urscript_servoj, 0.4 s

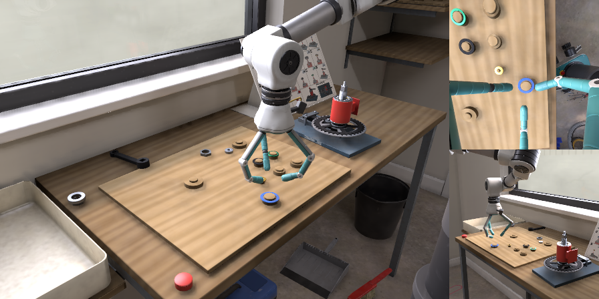R joints 57 69 -88 116 -114 70 111, 343 -275 53, 0 0 -100, -50 87 0, 49, tips 0 -31 169, 27 15 169, -27 15 169. Torso joints 501. Base. Camera 168 462 532, 32 -83 -46, -93 -36 0
servoj([0.9991, 1.2027, -1.5357, 2.0232, -1.9961, 1.2235, 1.9394])
rq_move(184)
set_thumb([0.000, -0.031, 0.169])
set_index([0.027, 0.015, 0.169])
set_middle([-0.027, 0.015, 0.169])
set_torso([0.501])
set_base([0.000, 0.000, 0.0000])

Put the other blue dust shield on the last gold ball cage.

servoj([0.9674, 1.1696, -1.5462, 1.9988, -2.0332, 1.1951, 1.9605])
set_middle([-0.027, 0.016, 0.169])
set_base([0.000, 0.000, 0.0004])
